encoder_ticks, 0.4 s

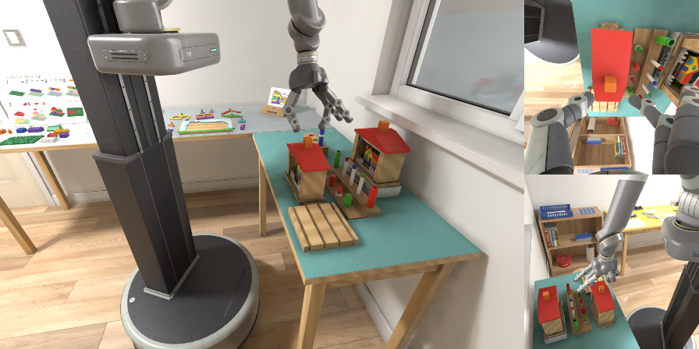R joints -48 38 -16 129 -18 15 18, 436 172 238, 15 -17 -97, 88 46 5, 59, tips 0 -42 176, 30 117 164, 0 40 178, -30 117 163. Torso joints 946. Base. Camera 514 -580 500, -26 82 -52, 95 30 0
1502,2481,1866,3513,1845,2224,2250,59,0,-42,176,30,117,164,0,40,178,-30,117,163,946,0,0,2048

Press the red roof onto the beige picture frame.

1500,2406,1863,3525,1823,2299,2216,61,0,-43,176,30,125,157,0,42,178,-30,124,157,946,0,0,2048
